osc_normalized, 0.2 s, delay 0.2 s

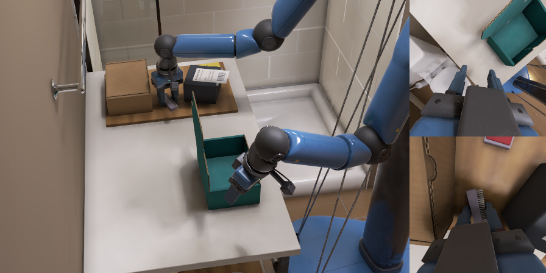R 553 -416 876, 2 -10 -99, -98 -20 0, 38. L 525 213 1032, 22 -35 -91, -86 -52 -1, 50. Base. Camera 867 1162 2057, -20 -74 -64, -96 29 -3

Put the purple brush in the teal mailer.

[0.003, -0.001, -0.003, 0.000, 0.000, 0.000, 0.50, 0.000, 0.000, 0.000, 0.000, 0.000, 0.000, -0.06, 0.000, 0.000, 0.000]
